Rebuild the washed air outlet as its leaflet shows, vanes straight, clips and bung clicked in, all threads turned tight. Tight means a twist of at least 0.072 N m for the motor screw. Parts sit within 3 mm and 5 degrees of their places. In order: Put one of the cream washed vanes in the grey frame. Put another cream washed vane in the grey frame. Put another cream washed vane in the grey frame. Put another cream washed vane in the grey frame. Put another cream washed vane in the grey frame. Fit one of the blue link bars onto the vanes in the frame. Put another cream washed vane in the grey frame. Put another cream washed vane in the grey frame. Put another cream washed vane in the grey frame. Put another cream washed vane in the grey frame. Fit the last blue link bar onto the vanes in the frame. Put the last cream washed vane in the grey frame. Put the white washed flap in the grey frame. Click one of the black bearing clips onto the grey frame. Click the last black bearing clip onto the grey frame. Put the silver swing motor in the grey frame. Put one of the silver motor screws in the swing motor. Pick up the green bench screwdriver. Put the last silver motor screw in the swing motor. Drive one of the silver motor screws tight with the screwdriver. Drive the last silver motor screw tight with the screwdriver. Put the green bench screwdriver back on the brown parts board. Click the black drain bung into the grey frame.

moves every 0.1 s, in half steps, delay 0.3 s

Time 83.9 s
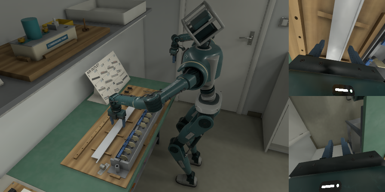C535 R561716691500600501462501408026e636656700 L449744512499600499593501463076e507665470

hold
L500500500500500500460
L500500500500500500460
L500500500500500500460
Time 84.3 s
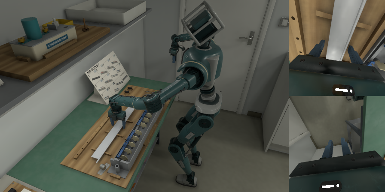C535 R561716691500600501462501408026e636656700 L449746512499600499593501463076e506666471

L500500500500500500460
L500500500502500501460
L500500500500500500490
L500500500500500500490
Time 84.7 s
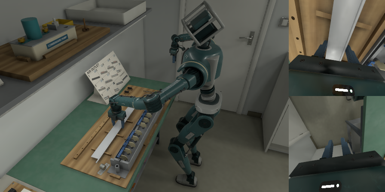C535 R561716691500600501462501408026e636656700 L449746512499600499593501463058e506666471

L500500500500500500490
hold
hold
hold
hold
